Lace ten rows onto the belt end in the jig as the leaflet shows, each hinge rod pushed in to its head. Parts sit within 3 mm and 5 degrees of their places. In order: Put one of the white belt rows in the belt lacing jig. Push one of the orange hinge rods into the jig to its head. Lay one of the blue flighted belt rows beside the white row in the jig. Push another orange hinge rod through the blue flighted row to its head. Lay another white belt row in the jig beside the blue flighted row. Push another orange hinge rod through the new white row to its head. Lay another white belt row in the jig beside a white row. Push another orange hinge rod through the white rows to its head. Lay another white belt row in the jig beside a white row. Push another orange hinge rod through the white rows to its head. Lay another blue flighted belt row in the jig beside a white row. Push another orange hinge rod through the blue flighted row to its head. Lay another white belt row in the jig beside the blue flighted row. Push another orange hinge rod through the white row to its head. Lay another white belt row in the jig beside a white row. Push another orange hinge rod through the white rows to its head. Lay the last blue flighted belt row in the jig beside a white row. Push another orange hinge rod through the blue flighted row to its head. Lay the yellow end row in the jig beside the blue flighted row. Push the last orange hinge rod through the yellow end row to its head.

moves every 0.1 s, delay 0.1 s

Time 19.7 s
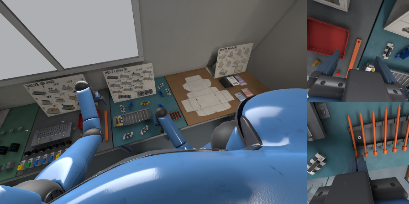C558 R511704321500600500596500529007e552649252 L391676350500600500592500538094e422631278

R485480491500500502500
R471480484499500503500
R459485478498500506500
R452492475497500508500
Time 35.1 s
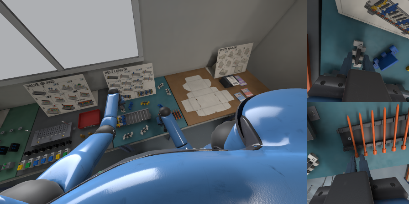C558 R517704322500600500596500528013e552648250 L427704361500600500592500539031e437631283

hold
hold
R500500500500500500487 L500500499500500500470
hold
hold
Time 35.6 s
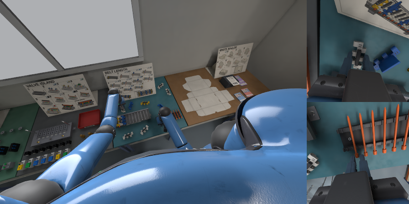C558 R517704322500600500596500528013e552648250 L427705361500600500592500539028e437631283

hold
hold
hold
hold
hold
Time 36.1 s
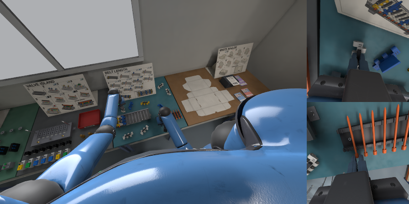C558 R517704322500600500596500528007e552648250 L427705361500600500592500539009e437631283

R498490499
R494480496500500501500
R480478488499500503500
R464481480498500505500
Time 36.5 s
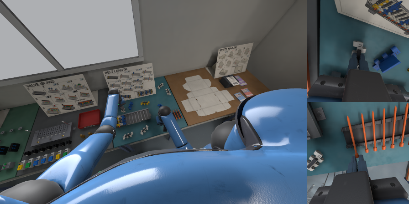C558 R513697320498600500596502528007e552648251 L427705361500600500592500539009e437631283

R452487475498500507500 L500500500
R445494471497500510500
R442499470496500512500
R441501470496500513500
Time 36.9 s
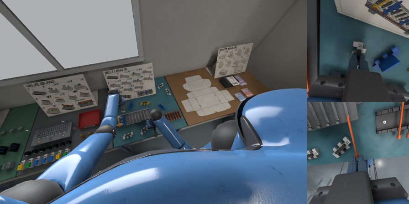C558 R490694308486599496595515528007e553649253 L427705361500600500592500539009e437631283

R440503471496500513500
R440505472496500513500
R439507475496501512500
R440508477496501511500
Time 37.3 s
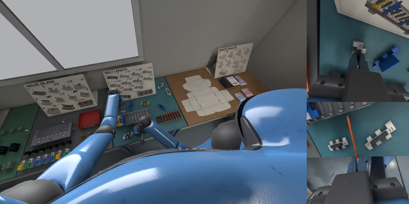C558 R467695297470595491591531527007e551649257 L427705361500600500592500539009e437631283

R446507484497500508500
R456506493499500506500
R471503502499500504500
R487501508
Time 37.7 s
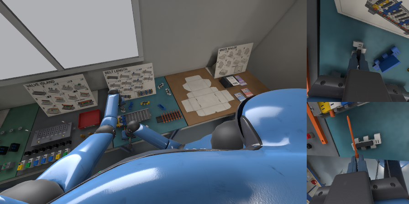C558 R446698291461591488588541525007e542649262 L427705361500600500592500539009e437631283

R495500511
R498500510
R498500505
hold
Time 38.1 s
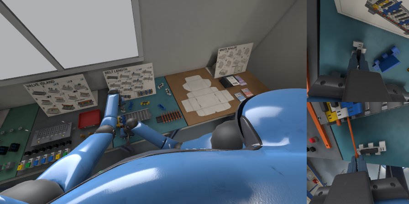C558 R443698295460591488587542525007e537648264 L427705361500600500592500539009e437631283

R500500500
hold
R500500501
R498500507
R496500515
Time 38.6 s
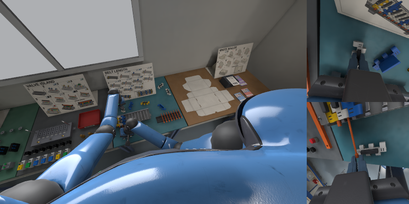C558 R442699296460591488587542525007e536648265 L427705361500600500592500539009e437631283

R494500521
R492499525
R492499527
R493500526
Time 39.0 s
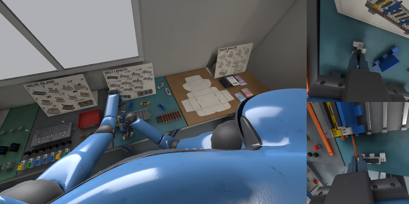C558 R440699305460591488587542525007e530646271 L427705361500600500592500539009e437631283

R494500521
R496499515
R498499509
R499500504501500500510
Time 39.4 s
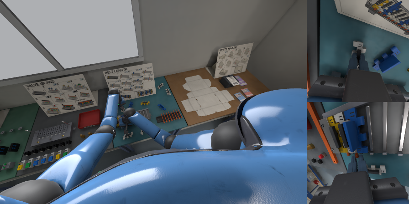C558 R437699313460591488587542525007e526645274 L427705361500600500592500539009e437631283

R500500501501500500507
R500499500
hold
hold
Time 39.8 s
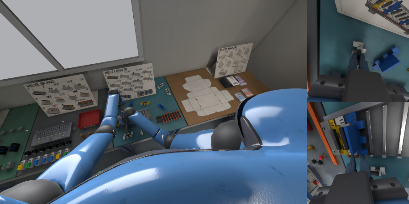C558 R437699314460591488587542525016e526645275 L427705361500600500592500539009e437631283

hold
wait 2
R506495495 L502492499
R514491492 L504483497499501500500
R530491494500500497500 L510474491499502500500
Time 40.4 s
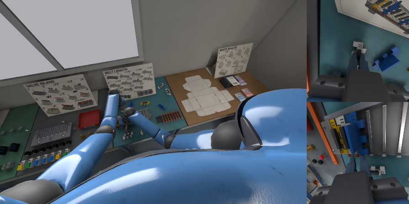C558 R439697313460591488587542525014e529646272 L428702360500600500592500539009e438632281

R544492500501500495500 L517469485499502500500
R554495504502500494500 L521474479499503500500
R559498507503500492500 L522483475500503499500
R560500509503500489500 L520492470500503499500
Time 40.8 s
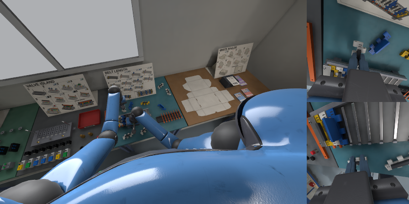C558 R456694313465593490590536526014e537648268 L434692355500600499593500536009e440636276

R559501510503500488500 L517498467500503499500
R559502511503499488500 L513500466500503500500
R560502511503499488500 L510500466500503500500
R561501511503500488500 L506500471500503501500
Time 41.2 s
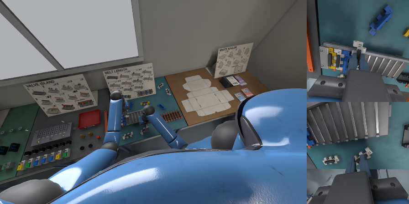C558 R485694319482598495594518528014e547649260 L442690339501600500595499531009e444644258

R560501511503500489500 L502501479
R556501512503500491500 L501501489499501500500
R551502511502500493500 L500500497
R539501508501500495500
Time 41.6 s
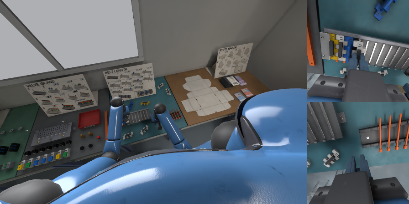C558 R508695323495600499596505528014e550649255 L443690332500600500596500529009e444646253

R526501505
R513500503500500498500
hold
hold
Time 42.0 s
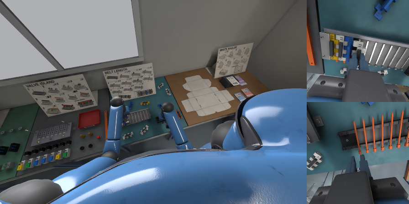C558 R520695326499600500596501528014e550649253 L443690331500600499596500528009e444646253

hold
R503509497 L499506500
R507518494 L498512500
R506519495 L499513499
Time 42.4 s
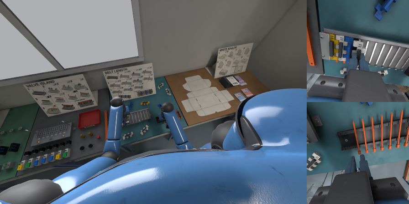C558 R521698325500600500596500528014e551649250 L443692331500600499596500528009e444646253

R502516498 L500511499
R500510499 L500507500
L500503500
L500502499
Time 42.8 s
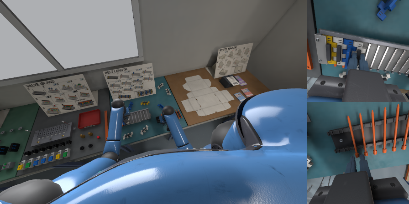C558 R522704324500600500596500528014e551648250 L443696332500600500596500528009e444646252

R500500500
hold
R500500500501500500486 L500500499500500500510
L500500499500500500506
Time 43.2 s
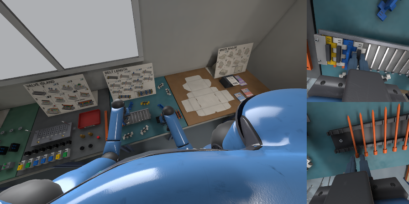C558 R522704324500600500596500528014e551648249 L443696331500600500596500528009e444646252

hold
hold
L500500500
hold
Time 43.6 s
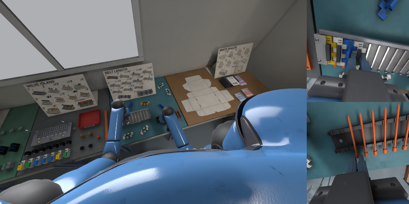C558 R522704324500600501596500528007e552648249 L443696331500600500596500528015e444646252

hold
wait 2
R498490499 L500492502500502500500
R493482496 L500485504500505500500
R479481488499500502500 L500485509500513500500
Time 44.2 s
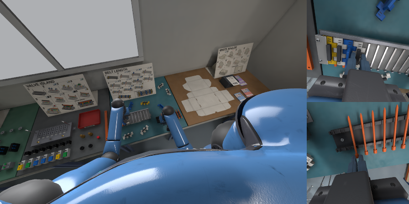C558 R521700323500600501596500528007e552648249 L443693332500600500597500525015e444646253

R463485480498500505500 L501488515500522500500
R452490474497500508500 L501491518500528500500
R445494471497500510500 L500493517500531500500
R442497471497499512500 L500493516500532500500
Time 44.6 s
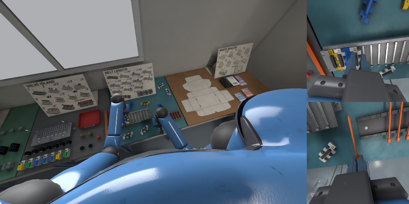C558 R501695312490599498595510528007e554648250 L443689339500600500599500485015e444643260

R442499471496499513500 L500492516500531500500
R441500471496500514500 L501493516500530500500
R440501473496500514500 L501493516500527500500
R440503475496500512500 L500493515500520500500
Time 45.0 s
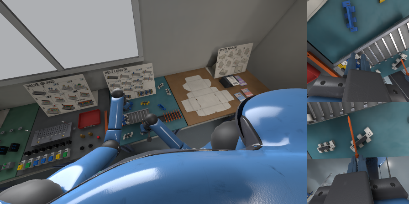C558 R479695301474596493592527528007e554649253 L443686346500600500585500447015e444641266

R441505478497500511500 L500494513500513500500
R447506486498500508500 L500497507501506500500
R456507494498500506500 L500499502501502500500
R473505502
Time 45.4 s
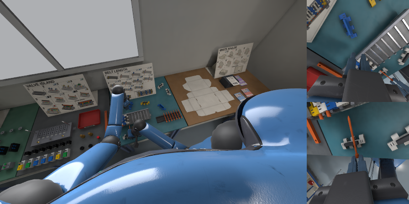C558 R455697293462592489588540527007e548649259 L443684350500600500574500433015e444639271

R488503509
R495501511
R497500509
R499500505
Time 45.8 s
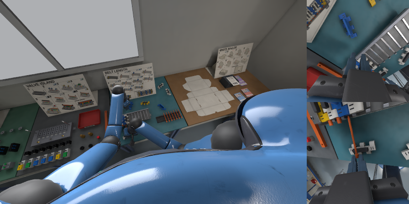C558 R449699296460591488587542526007e542649262 L443684350500600500574500433015e444639271

hold
hold
hold
R498500507
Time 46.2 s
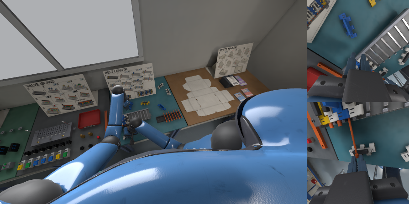C558 R449699297460591489587542526007e541649263 L443684350500600500574500433015e444639271

R496500515
R494499522
R493500525
R492499527
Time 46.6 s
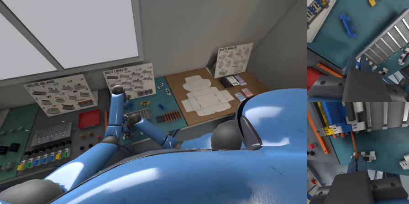C558 R446699306460591488587542526007e536648267 L443684350500600500574500433015e444639271

R492499526
R494499521
R496499515
R498500508
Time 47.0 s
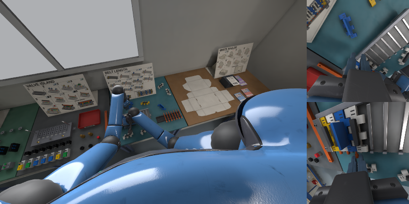C558 R444699315460591488587542526007e530646273 L443684350500600500574500433015e444639271

R498500503500500501510
R499499500500500501508
R500499500
hold
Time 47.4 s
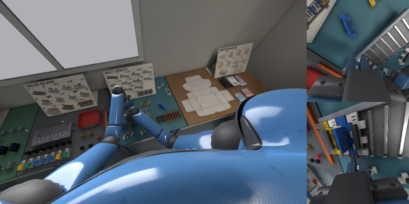C558 R443698316459590488587543526016e530646273 L443684350500600500574500433015e444639271

hold
hold
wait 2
R506495495500500499500
R514491492
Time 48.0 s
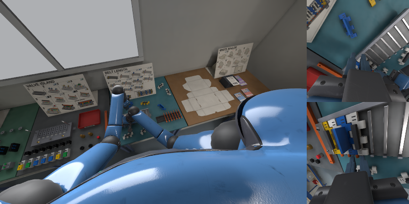C558 R443698316459591488587542526015e531646272 L443684350500600500574500433015e444639271

R529491495501500498500
R544493499501500496500 L502500499500500500515
R553495504502500493500 L506501494
R558498508503500491500 L512503487
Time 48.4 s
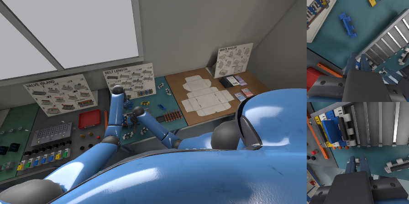C558 R459695314464593490589538527015e540648266 L443684350500600500574500433015e444639270

R560500509503500489500 L522506478
R560500510503500488500 L530508470
R559500511503500488500 L534509464
R560501511503500488500 L536510461
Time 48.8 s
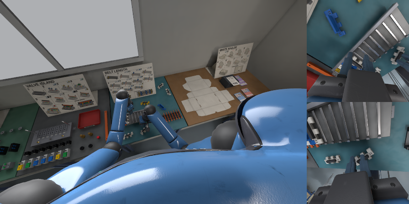C558 R481694318476597494593524528015e546649261 L452687341500600500574500433030e447643262

R560501511503500488500 L538511461
R559501512503500489500 L538511462
R556502512502500491500 L535510464
R551501511502500493500 L532509468
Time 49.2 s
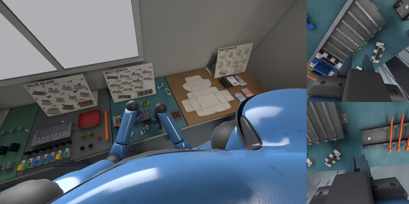C558 R507695323492600498595508529015e550649255 L469691324500600501574501433030e449647248

R539501508501500495500 L524507476
R525500505501500497500 L515504484
R512500503 L507502492
R504500501500500498500 L502501498
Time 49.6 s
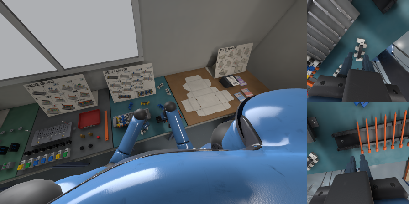C558 R525695327499600500596501529015e550649252 L480694312500600500574501433030e449648240

hold
hold
hold
R500500500
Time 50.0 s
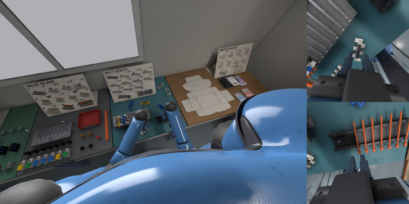C558 R526695327501600500596499529015e550649252 L480695312500600500574500433030e449648240

R502505498 L500503499
R505514496 L500509499
R506518495 L501515499500501500500
R504517496 L501518499
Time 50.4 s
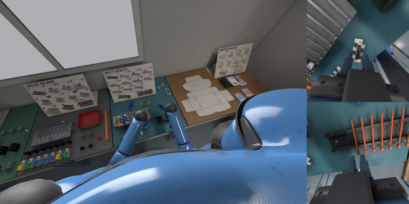C558 R528700326501600500596499529015e551648250 L481699312500600500574500433030e449648239

R501513499 L500517499
R500507500 L500513500
L500509500
hold
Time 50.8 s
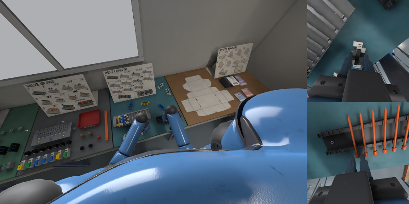C558 R528704326501600500596499529015e551648249 L481704312500600500574500432030e448648239

hold
R500500500500500501486 L500499500500500500470
hold
R500499500500500500500
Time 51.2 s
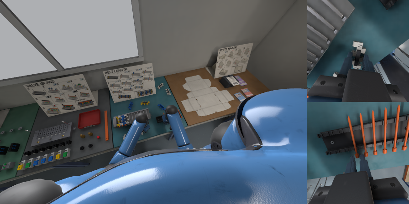C558 R528704326500600500596500529015e551648249 L481705312500600500574500432030e448648239

hold
R500500500
L500500500
hold
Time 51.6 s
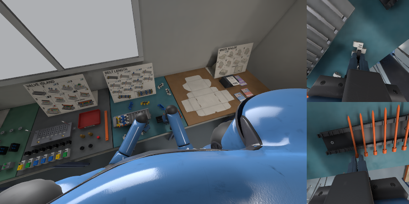C558 R528704326500600500596500529007e551648249 L481705312500600500574500432009e448648239

hold
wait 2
L500491500500499500500
L498481502500496500500
L490472507500487500500
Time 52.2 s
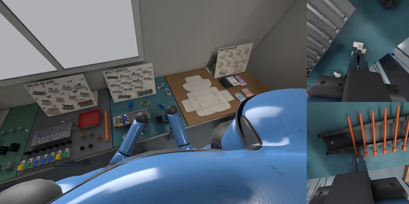C558 R528704326500600500596500529007e551648249 L481702312500600500575500434009e448648239

L481467513500477500500
L474473518500471500500
L469483520499468500500
L467490522500466501500
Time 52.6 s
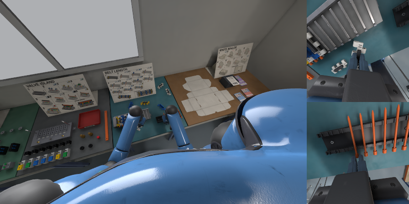C558 R528704326500600500596500529007e551648249 L471690318500600500594500465009e448648242

L467495522500467501500
L465499524500469500500
L465502524500472500500
L471504519500480501500
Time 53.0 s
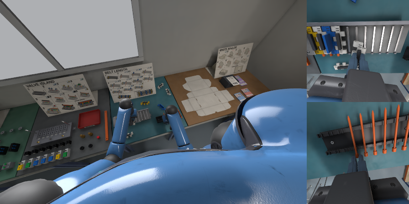C558 R528704326500600500596500529007e551648249 L456688328501600500599499514009e447646250

L480504513501490501500
L491503506501496501500
hold
hold
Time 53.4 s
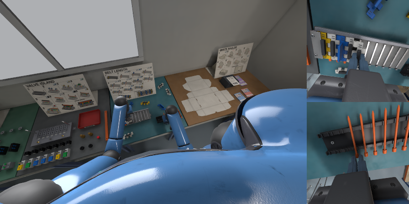C558 R528704326500600500596500529007e551648249 L449690333500600500596500529009e445645254

L500499500
hold
hold
hold
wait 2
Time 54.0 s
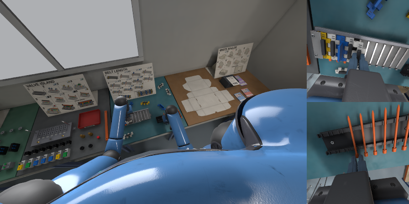C558 R528704326500600500596500529007e551648249 L449690333499600500596500528009e445645254

L500506500
L500512501499500499500
L500513501
L500510500
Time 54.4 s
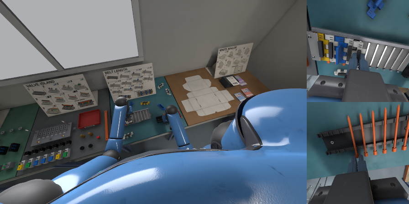C558 R528704326500600500596500529007e551648249 L448693333500600499596500529009e445645255

L500507499
L500503499500500500510
L500501500500500500506
hold
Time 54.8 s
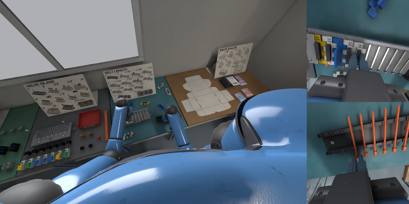C558 R528704326500600500596500529007e551648249 L448696333500600499596500528010e445645254

hold
hold
hold
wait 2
R498491499 L499492502501501500500
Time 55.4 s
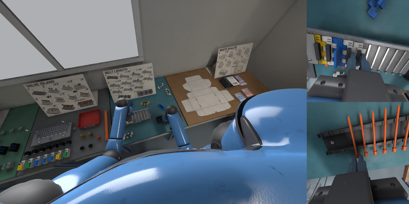C558 R528704326500600500596500529007e551648249 L448696333500600499596500528015e445645254

R493482496500500501500 L496485508502504500500
R479481488499500503500 L488488520506511500500
R463485479498500505500 L481494532511519499500
R452490474498500507500 L478498539514524500500
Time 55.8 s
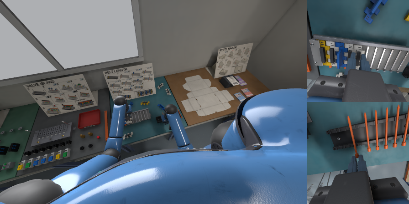C558 R521697322497600500596503528007e552648248 L445692340501600506599498516015e443644258

R445493472497500510500 L478499541515526501500
R443496471496500512500 L482499533512520501500
R442499471496500513500 L487499524508511502500
R441501471496500513500 L493499513504505501500
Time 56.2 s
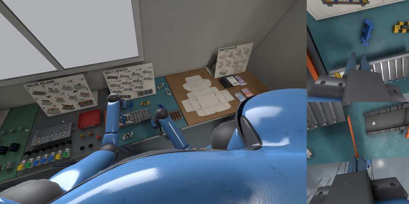C558 R501695311485599496595515528007e555648249 L437691354505597522599498485015e441643262

R441501473496500513500
R441503475496500513500
R442505478497501511500
R447506486498501508500
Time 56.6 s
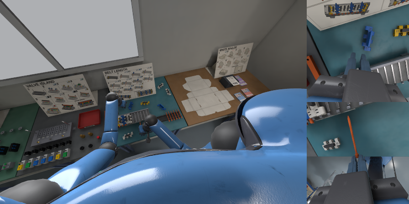C558 R475696299468594490590533527007e554648253 L435691357505597525598500481015e440642263

R457507494498500506500
R473505503
R488503509
R495501510500500501500
